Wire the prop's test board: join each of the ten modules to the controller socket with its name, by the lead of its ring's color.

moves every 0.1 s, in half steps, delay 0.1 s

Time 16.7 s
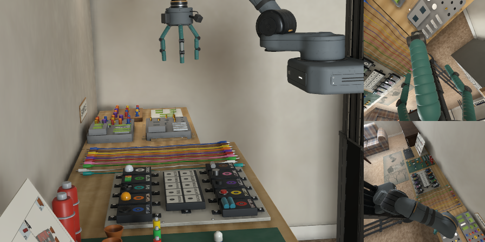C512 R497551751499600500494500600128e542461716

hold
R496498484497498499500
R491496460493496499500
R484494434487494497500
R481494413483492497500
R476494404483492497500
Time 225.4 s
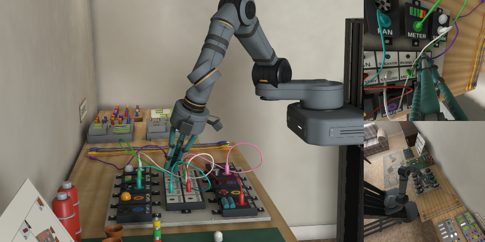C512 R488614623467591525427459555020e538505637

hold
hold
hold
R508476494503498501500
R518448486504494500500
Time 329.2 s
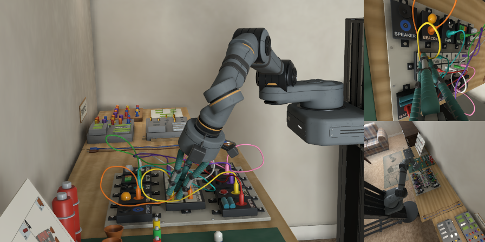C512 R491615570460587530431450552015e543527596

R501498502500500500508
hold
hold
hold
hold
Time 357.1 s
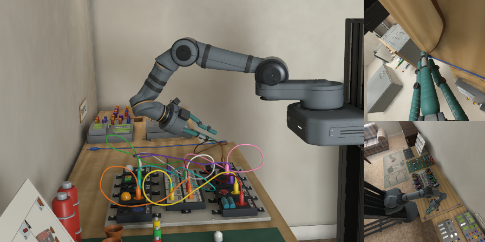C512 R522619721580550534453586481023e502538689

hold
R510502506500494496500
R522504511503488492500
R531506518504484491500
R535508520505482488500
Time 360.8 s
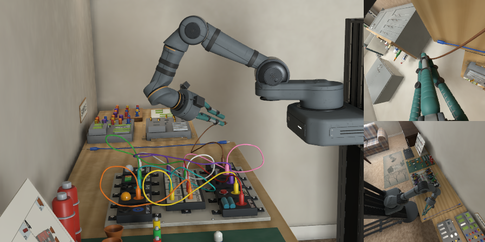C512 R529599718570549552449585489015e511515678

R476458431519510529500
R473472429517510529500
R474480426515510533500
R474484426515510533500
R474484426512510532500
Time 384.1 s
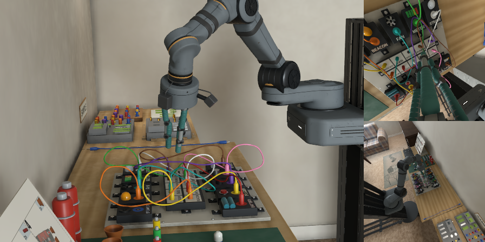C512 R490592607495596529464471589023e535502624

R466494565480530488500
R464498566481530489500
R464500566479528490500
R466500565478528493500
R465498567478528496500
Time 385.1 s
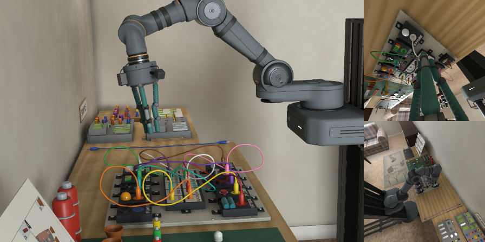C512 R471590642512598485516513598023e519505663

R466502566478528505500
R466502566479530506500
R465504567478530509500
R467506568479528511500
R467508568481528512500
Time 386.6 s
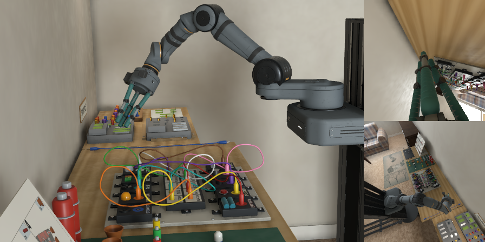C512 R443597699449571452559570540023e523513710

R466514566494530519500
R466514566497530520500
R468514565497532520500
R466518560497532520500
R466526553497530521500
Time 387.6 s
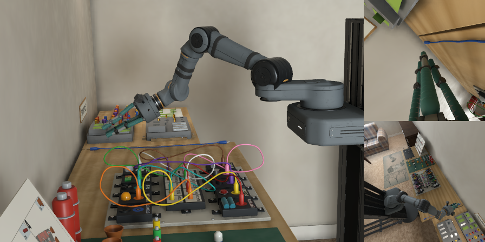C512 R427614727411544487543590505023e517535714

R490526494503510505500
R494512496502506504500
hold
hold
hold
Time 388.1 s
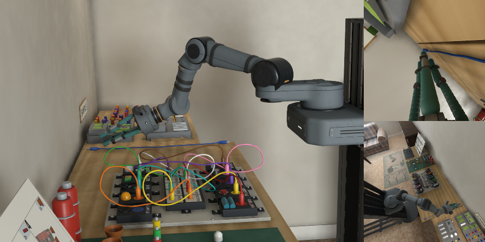C512 R425619727409540494540591503023e516539712

hold
hold
R498500496
hold
hold
hold
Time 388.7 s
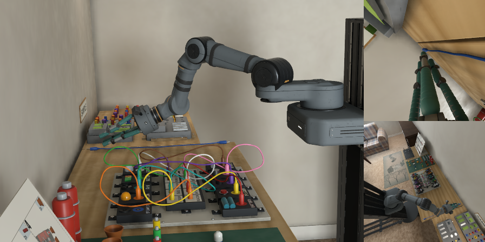C512 R425619726409540494540591503023e515539712

R487502500497500499500
R471506501
R466510504
R469512505500502500500
R479514502
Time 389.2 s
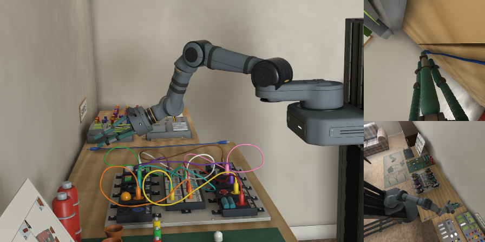C512 R418621727409541494541591502023e513543711

R490516498
R497514499
R500510500502500499477
R500506500
R500508500
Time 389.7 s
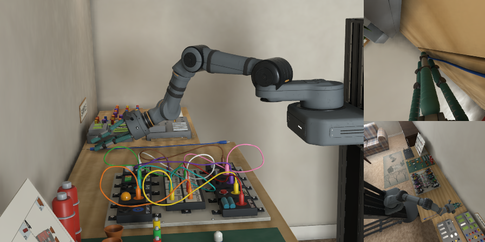C512 R417624727409541495541591502019e512546711

R501508497
R501508497
hold
R501508497499500498500
hold
hold
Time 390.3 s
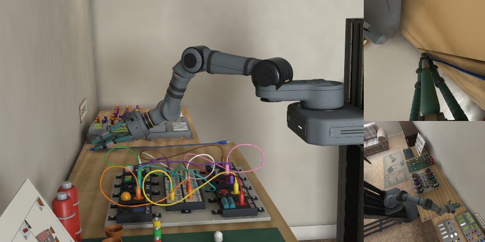C512 R417624727409540495540592502015e512546711

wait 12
R502476495499500494500
R503444492500500491500
R504412487501498488500
R510402479501494484500
R515404468501488479500
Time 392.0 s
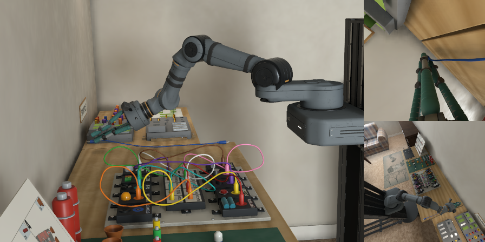C512 R417611725412547494547588503015e515528707

R522414455502482477500
R528432445503476476500
R532448439504470478500
R534464435504468478500
R536474434504468478500
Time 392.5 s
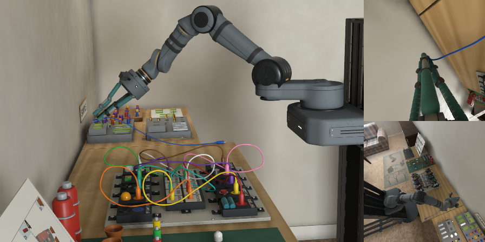C512 R424591711426564480562576517015e522509702

R535476433505468479500
R535476433508468480500
R535478433510468479500
R535476433510468479500
R534476431512468480500
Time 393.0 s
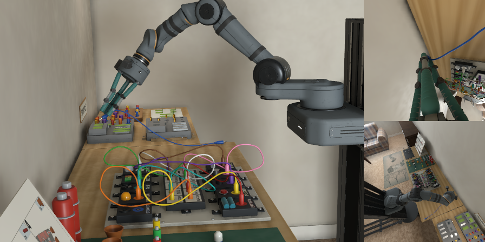C512 R434584692448579467566562542015e524505696

R536476430513468482500
R536478430513468482500
R535480433514468484500
R535482433517468485500
R536482430517468485500
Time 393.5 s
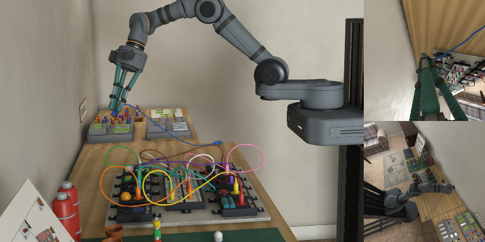C512 R443578674471590466558545568015e522504685

R537484427518468486500
R536488430518468486500
R536488430519468488500
R536490430520468490500
R539494431520468490500
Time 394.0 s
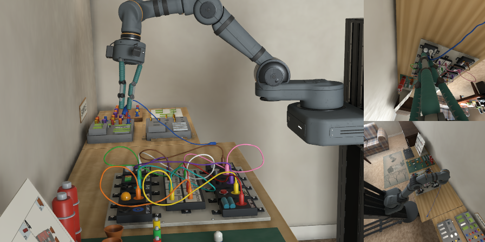C512 R453574654490597477538525589015e520504670

R539496431521470492500
R536498430520470495500
R539498431520468495500
R539500431521468496500
R537502432521470498500
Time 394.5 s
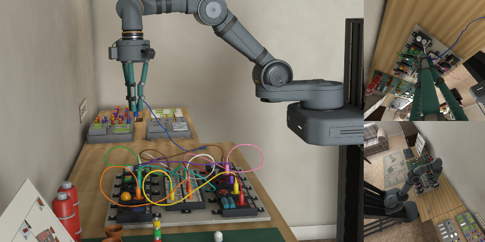C512 R464573635499600495511505599015e521504652

R537502432522470500500
R539502431522470500500
R540502433521470501500
R538502434521468503500
R538502434521468505500
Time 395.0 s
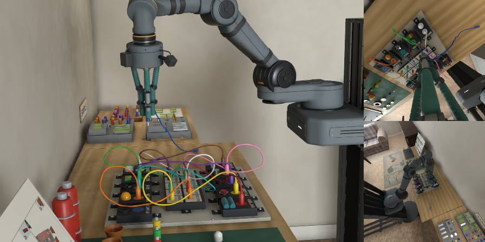C512 R474574616497599515482485597015e528504633

R538506434521470505500
R538514434520470508500
R537530436520470508500
R532556443515474508500
R526580453512480505500
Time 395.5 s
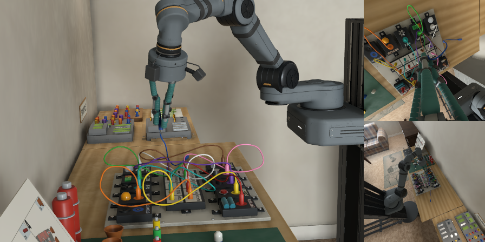C512 R485579598484594531457465583015e537505616

R516592469506486504500
R510592484501492502500
R505580493e487530493
R502564499498500501500
R500546500
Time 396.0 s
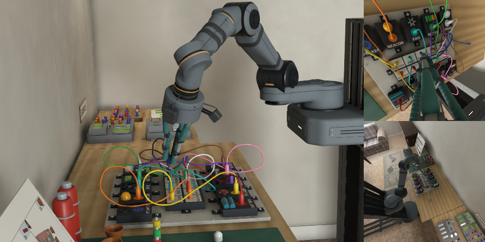C512 R488602592478591535451459577015e536513610

R500530500
R500514500
hold
R500500500
hold
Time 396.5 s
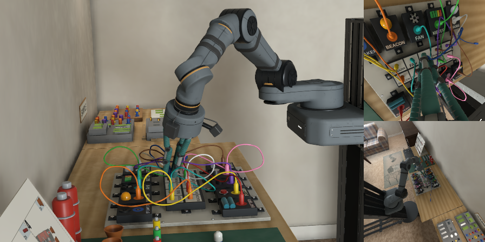C512 R488608592478591534451459577015e536515610

hold
hold
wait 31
R503502510503500501500
R504506521506500504500
R502512517
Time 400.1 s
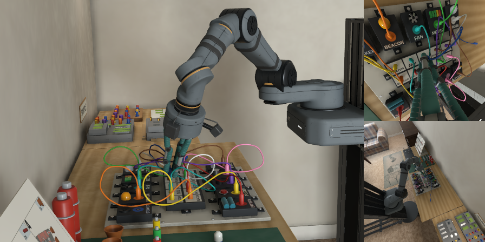C512 R489609594477590536451457576015e536515610

R500516504503500501500
R500514500
R500510500
R500508500
R500508500
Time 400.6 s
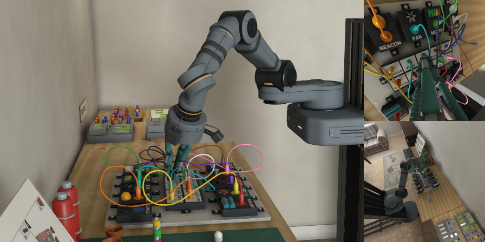C512 R489612595477590537452456576015e535516609

R500510500
R500510500
hold
hold
hold
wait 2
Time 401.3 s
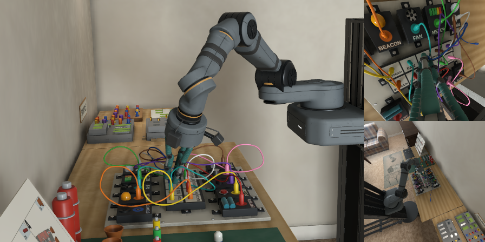C512 R489613595476590538452456576015e535517609

hold
R500510500
R500518500
R500520500
R500522500
R500522500
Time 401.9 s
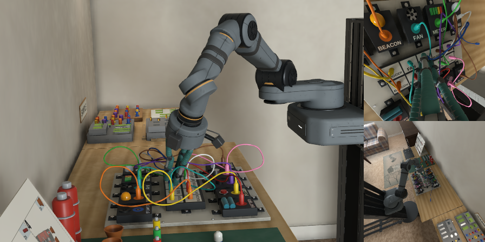C512 R489615595476589538452455575015e535518608

R500518500
hold
hold
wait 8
R500506500
R501500502
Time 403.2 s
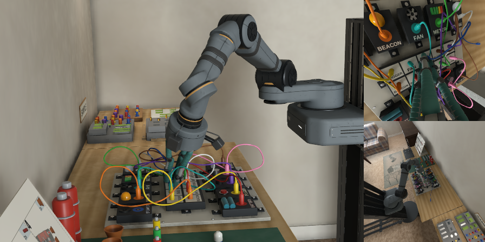C512 R489616595476589538452455575014e535519608

R501498502
hold
hold
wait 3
R502498499500500500510
R502498499500500500508
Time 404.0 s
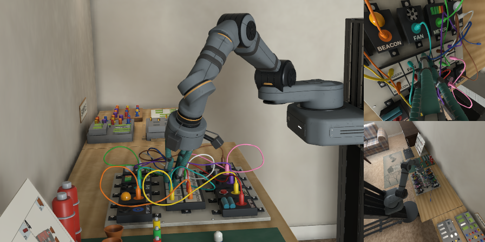C512 R489616595476590537452456576014e535518609

hold
hold
hold
hold
R504476491504496498500
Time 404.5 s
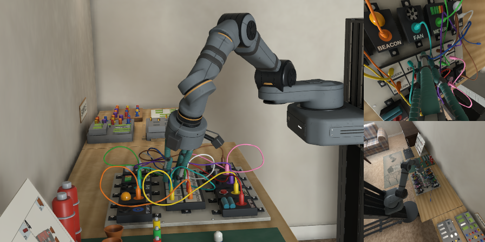C512 R489615595476590537452456576023e535518609

R512450480504494495500
R520428474508490494500
R523416475511484490500
R522420486513480486500
R520432503518476482500
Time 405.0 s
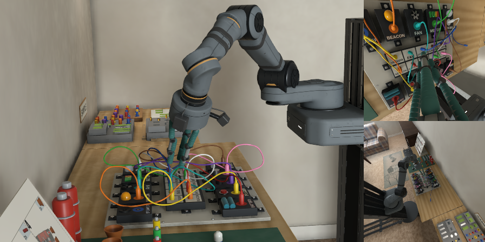C512 R494596589478589541439455565023e540511606

R514454520520474481500
R509472531520474481500
R505482540519474479500
R504486543516476478500
R503488541516476478500
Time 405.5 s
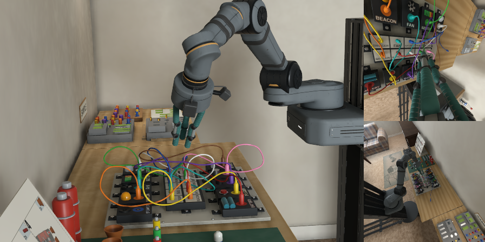C512 R496588598483585550417460540023e541508607

R503488541516476478500
R505486540515476477500
R504486543515476477500
R504488543515476477500
R503488541514476475500
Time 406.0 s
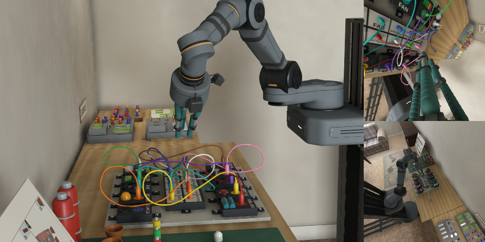C512 R497584609488580558404476514023e540506610

R503490541513478473500
R503492541513478473500
R504496543513478473500
R501500542511478474500
R501502542511478472500
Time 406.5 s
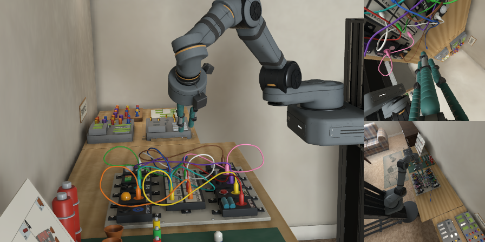C512 R498583621495575565400501490023e538505614

R503504541511480472500
R504508543511480472500
R501512542510480470500
R501516542510480470500
R501518542508480471500
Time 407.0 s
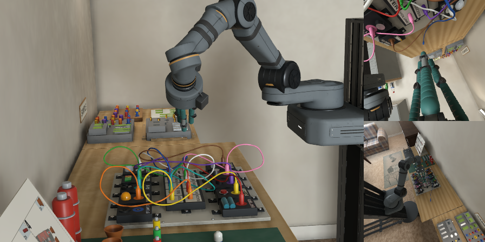C512 R499585633501569572409530473023e535506616

R501520542507482470500
R502522544507482470500
R499526543507482470500
R501526542506482468500
R501524542504482469500
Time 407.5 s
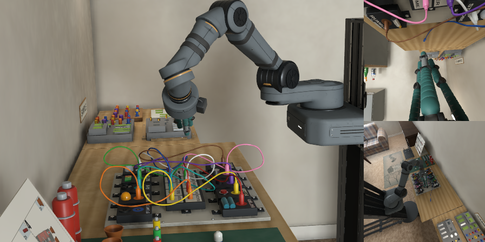C512 R499592645508563577428557460023e529510619

R502524544504484469500
R501526542504484469500
R500528540503484467500
R500528540502484468500
R501530542502486468500
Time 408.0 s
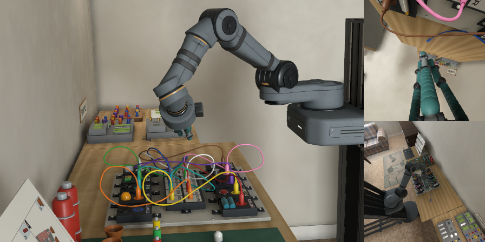C512 R499599657514557581456577454023e522516621

R501538538502486468500
R503544532502486470500
R502544526501488475500
R501538520501492479500
R500530513499494485500
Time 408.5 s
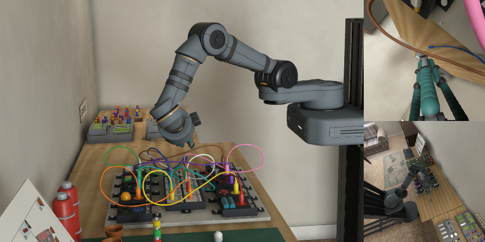C512 R500610665519551584484586452023e515526622

R501520506499496489500
R502510504
hold
hold
hold
R495504516500502500500
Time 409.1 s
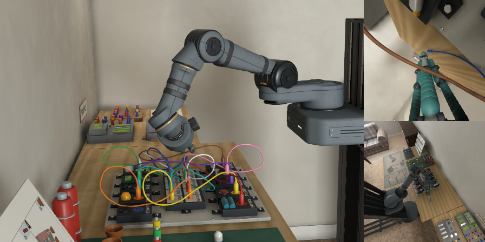C512 R500613666520550584489587451023e514528622

R490512537500504500500
R485518555498506501500
R484522562498506501500
R490528550500504500500
R495532534500502500500
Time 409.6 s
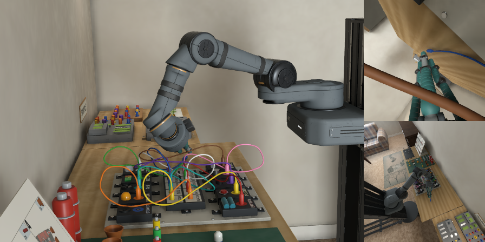C512 R497618679524550583486586451023e508532632

R499528516
R502522508
R501516502
R500510500500500500477
R500506500
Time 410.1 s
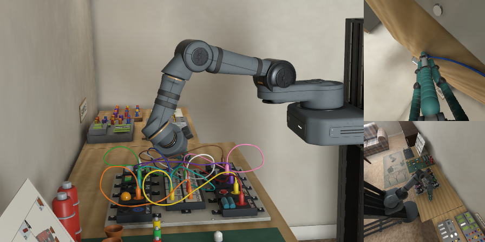C512 R497624682524550583486586452023e506536633

R500506500
R500506500
hold
R500506500
hold
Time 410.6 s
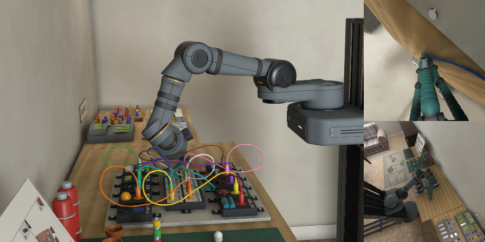C512 R497625682524550583486587452015e506537633

hold
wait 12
R499476498495500503500
R499442494490500503500
R498414487488502504500
R498404479486504503500
